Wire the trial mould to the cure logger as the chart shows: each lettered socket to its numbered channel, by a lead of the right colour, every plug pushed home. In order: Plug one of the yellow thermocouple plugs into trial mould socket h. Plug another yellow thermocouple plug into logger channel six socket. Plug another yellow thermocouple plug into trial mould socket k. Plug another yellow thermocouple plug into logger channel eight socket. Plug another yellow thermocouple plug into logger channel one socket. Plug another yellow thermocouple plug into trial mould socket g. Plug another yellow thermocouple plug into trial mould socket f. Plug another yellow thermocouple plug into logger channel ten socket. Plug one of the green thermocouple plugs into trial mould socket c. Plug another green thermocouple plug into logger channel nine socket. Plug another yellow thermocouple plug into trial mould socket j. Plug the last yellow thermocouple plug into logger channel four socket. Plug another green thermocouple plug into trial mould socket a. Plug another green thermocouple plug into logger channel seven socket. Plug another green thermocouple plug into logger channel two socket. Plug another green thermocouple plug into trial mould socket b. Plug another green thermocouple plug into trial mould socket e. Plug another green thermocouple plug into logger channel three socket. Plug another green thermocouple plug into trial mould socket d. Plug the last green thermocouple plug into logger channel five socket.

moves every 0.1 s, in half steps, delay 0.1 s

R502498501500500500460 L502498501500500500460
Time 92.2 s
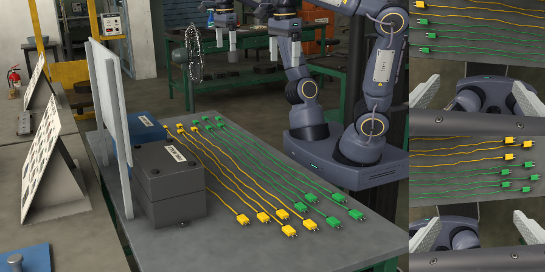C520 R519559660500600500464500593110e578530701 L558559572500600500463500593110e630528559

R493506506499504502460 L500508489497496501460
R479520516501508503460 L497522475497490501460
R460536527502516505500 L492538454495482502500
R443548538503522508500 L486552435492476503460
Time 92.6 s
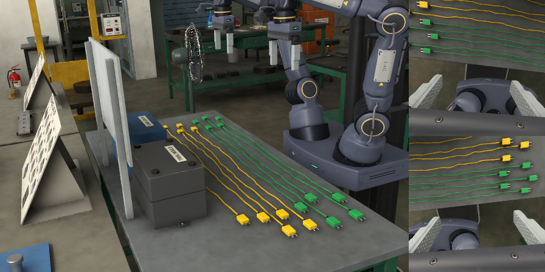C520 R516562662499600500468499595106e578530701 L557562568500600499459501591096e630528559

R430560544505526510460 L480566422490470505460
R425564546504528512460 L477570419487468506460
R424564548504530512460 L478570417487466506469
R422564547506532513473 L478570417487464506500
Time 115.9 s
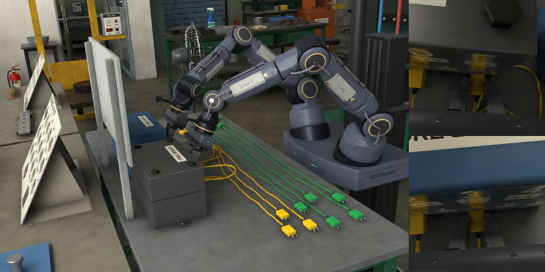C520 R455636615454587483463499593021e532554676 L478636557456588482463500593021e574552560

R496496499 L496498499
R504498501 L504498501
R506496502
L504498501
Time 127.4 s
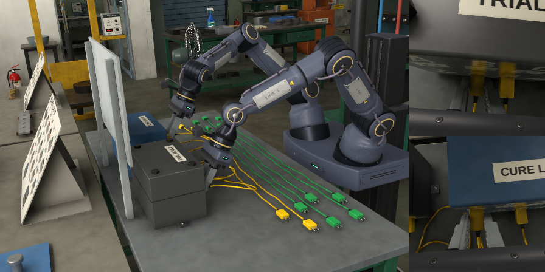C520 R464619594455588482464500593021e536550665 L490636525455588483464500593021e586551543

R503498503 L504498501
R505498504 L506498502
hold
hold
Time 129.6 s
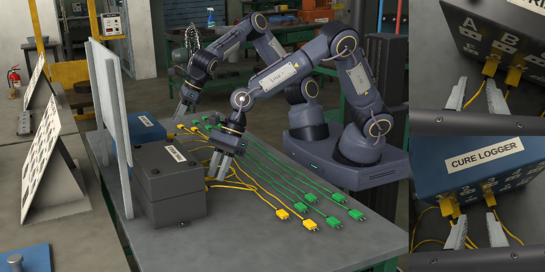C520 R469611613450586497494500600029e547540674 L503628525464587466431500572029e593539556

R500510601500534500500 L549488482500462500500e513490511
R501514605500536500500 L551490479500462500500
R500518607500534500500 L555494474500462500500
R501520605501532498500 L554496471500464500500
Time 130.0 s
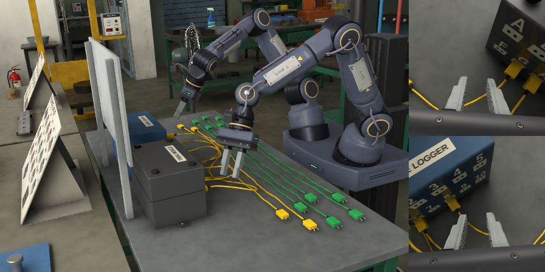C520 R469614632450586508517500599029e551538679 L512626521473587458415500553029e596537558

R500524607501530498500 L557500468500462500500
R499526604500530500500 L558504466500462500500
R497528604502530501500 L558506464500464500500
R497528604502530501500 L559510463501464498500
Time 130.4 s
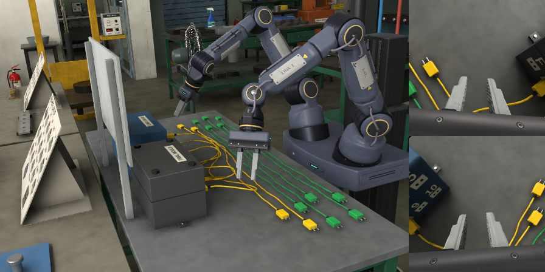C520 R469619654454587519538501592029e554536685 L523626515485587452404499529029e598536559

R498532600500528500500 L557514464500462500500
R498536600500530500500 L554518465498462499500
R499538598500532500500 L549522467498464499500
R499542592500534500500 L544526470500464500500
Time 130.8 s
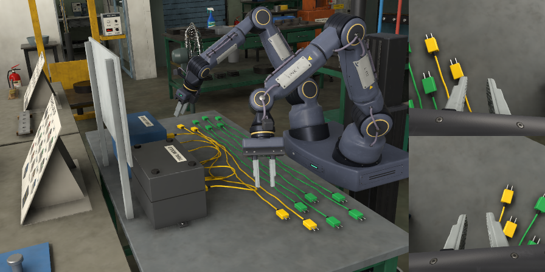C520 R468626676459587529558500582029e553537688 L535629507499587450400500501029e598536559

R500542579500534500500 L537528476500464500500
R499542564500534500500 L531532480500464500500
R502536539500528500500e469520497 L519530488500470500500
R503526520502522501500 L513524494500476500500
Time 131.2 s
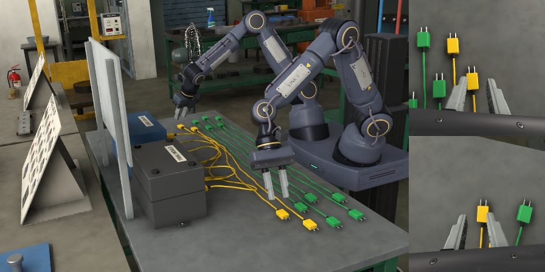C520 R467637694469587539578500563029e547541689 L543636501514587452404500472029e591540558

R503514508502514501500 L509514499500486500500
L504506500
R502500501
hold
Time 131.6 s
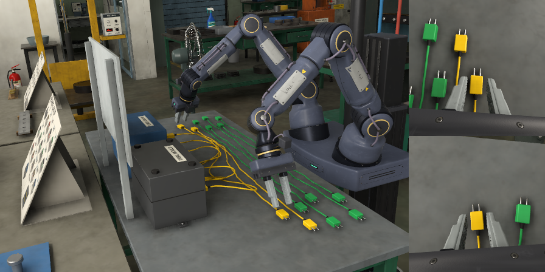C520 R467640695472587542583500556029e545542688 L545639500518587453407500464029e589541558

hold
R502504501 L502506501500500500500
R500512500497498501500 L502514501500498500500
R500520500 L502520501
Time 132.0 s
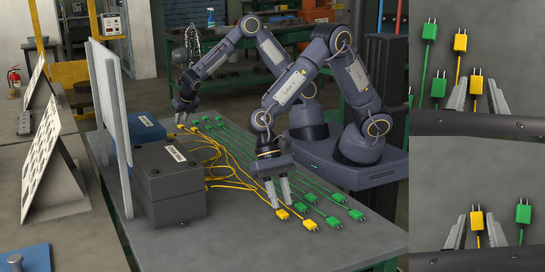C520 R467640696472587542583500556029e545543688 L545640500518587453407500464029e589541558

R503524499500500500500 L502522501
R503520499 L502520501
R503514499 L502516501
R502506501
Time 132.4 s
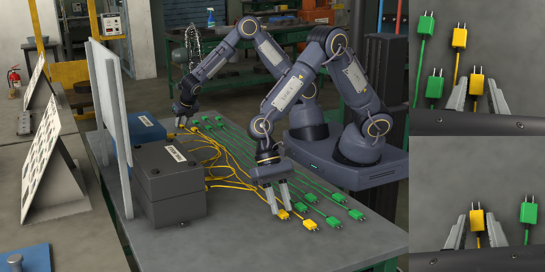C520 R467645695472587541583500556029e542544687 L544645500518587454407500463029e586543557

hold
hold
R502498501500500500471 L502500501500500500471
hold
hold
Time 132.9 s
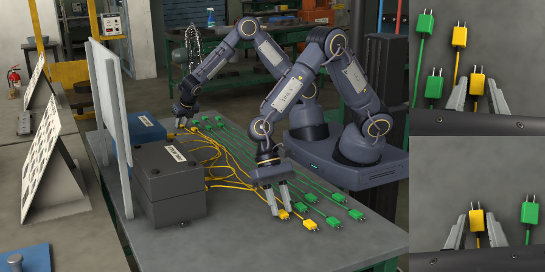C520 R467646696472587541583500556029e542544687 L545646501519587454407500463026e585544557

hold
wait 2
R503496499 L500496500
R501484496500498500500 L500482500500502500500
R500470494500494500500 L497468503500508500500
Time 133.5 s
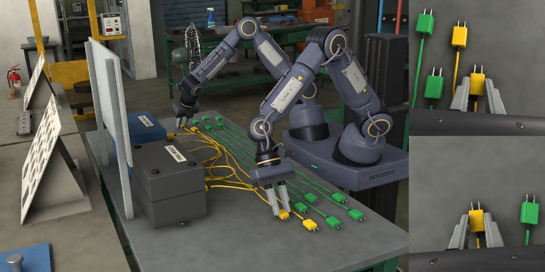C520 R467646695472587541583500556021e542544687 L544646501519587453407500463021e585544557

R499462485499486502500 L492460505500518500500
R499460474499478502500 L482458508500528500500
R497462463500472500500 L473462513500534500500
R497462452500468500500 L468464518500538500500
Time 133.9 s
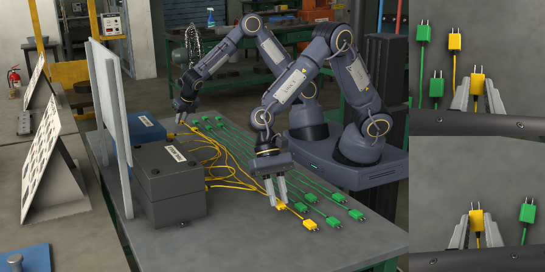C520 R467639692468587538577501564021e546541688 L542638502513587452403500475021e591540558

R496466443500466500500 L464468521500538500500
R494472436500466500500 L460474521500538500500
R493478433500468500500 L457480522500536500500
R492482431500468500500 L455482523499538502500
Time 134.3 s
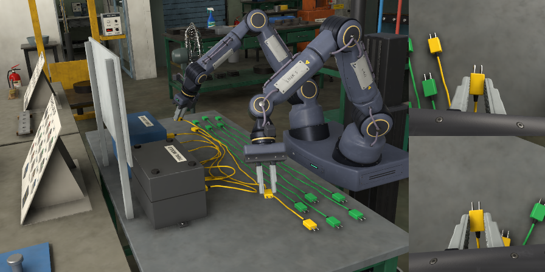C520 R465632681460587529559500581021e550539689 L534632506500587450400501502021e595537559

R492488431500468500500 L455488522501538503500
R492490431500468500500 L455492523502538501500
R491494433499466502500 L455494522500538500500
R490496436499466502500 L457498522500538500500
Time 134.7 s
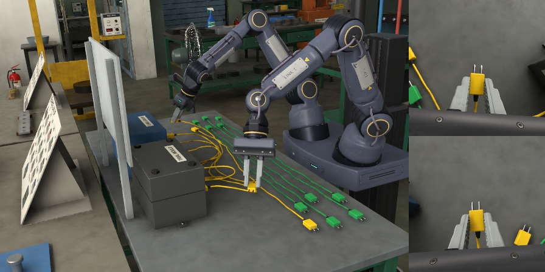C520 R463629664453587518536500593021e550539687 L523629511484587453406500533021e597537557

R490500441500468500500 L461500519500538500500
R489502444498468499500 L459502517499536502500
R487506450500466500500 L461504513501538503500
R487506456500466500500 L465506512502538501500
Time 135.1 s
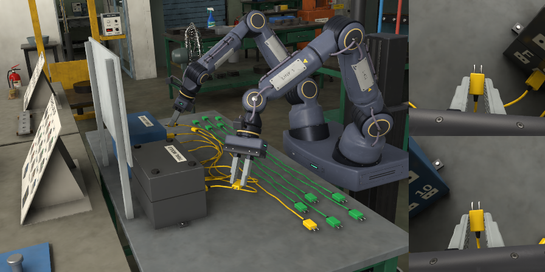C520 R461629653451587507515500599021e547540686 L515629514473587458417500555021e596538555

R487508461500466500500 L469508509500538500500
R487508467499468502500e477520515 L471510508500536500500
R487512473499468502500 L473510505499538502500
R487512478498468499500 L475510503499538502500
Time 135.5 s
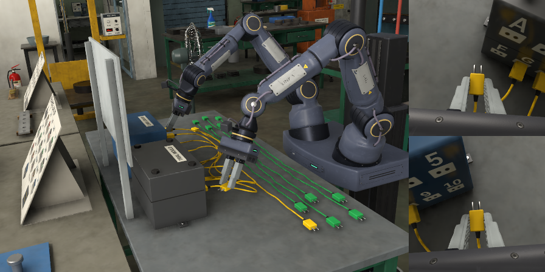C520 R458631644450587495490500600021e543544687 L507631517463587467435500576021e596540550

R487510482498470499500 L480512503502536501500
R489512485500472500500 L480512501502534501500
R487510489499480502500 L484512498500524500500
R488510491500488500500 L486510497500514500500
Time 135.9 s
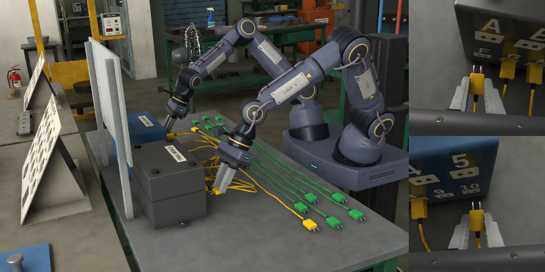C520 R454634640453587484468500595021e539548691 L502634517455587479457500590021e596545542

R493506497 L492506499500508500500
hold
hold
hold
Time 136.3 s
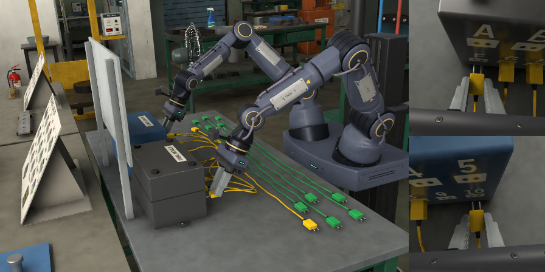C520 R452636639454587482463500593021e537550692 L500636516454587482464500593021e595547540

hold
hold
hold
hold
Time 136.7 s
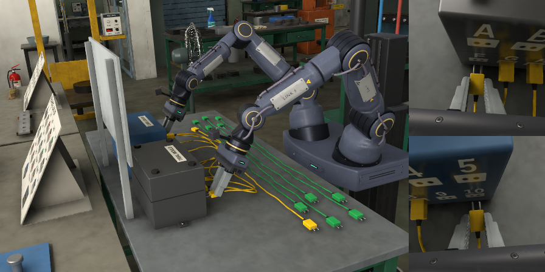C520 R452636639454587482464500593021e537550692 L500636516454587482464500593021e595547540

hold
hold
hold
hold
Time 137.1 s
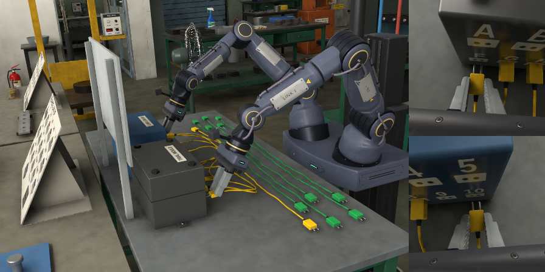C520 R452636639454587482464500593021e537550692 L500636516454587482464500593021e595547540

hold
hold
hold
hold
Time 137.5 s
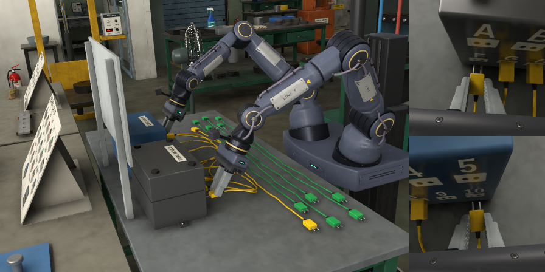C520 R452636639454587482464500593021e537550692 L500636516454587482464500593021e595547540

hold
R498498499 L498498499
R494498498 L494498498
R491498496 L493500497
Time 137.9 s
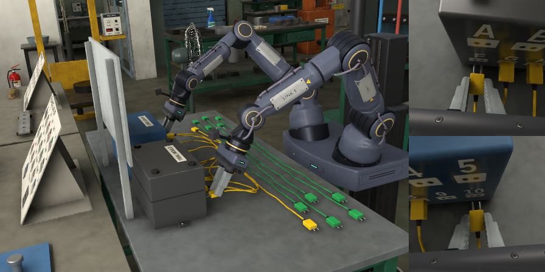C520 R452636639454587482464500593021e536551691 L500636516454587482464500593021e594547539

R489498496 L493500497
R489498494 L491498496
R488498493 L489498496
R493498497 L493498497
